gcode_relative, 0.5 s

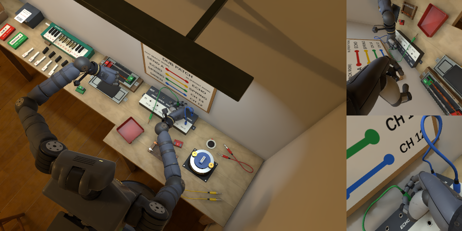R 682 5 84, 72 53 -44, 58 -82 -5, 0, tips 15 37 105, 19 57 107, 7 46 63, -10 44 56, -22 41 51. L 569 333 239, 57 12 -81, 10 97 22, 13, tips 17 -27 107, 17 -67 107, 6 -44 74, -10 -40 66, -21 -39 59. Base. Camera 53 -301 1647, 32 17 -93, 51 -86 2

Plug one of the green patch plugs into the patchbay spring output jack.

T1 G91 G1 X-1.0 Y-0.3 Z-14.4 A-5.1 B7.3 C-0.3 S0.0
T2 G91 G1 X0.0 Y0.0 Z0.0 A0.0 B0.0 C0.0 S12.7
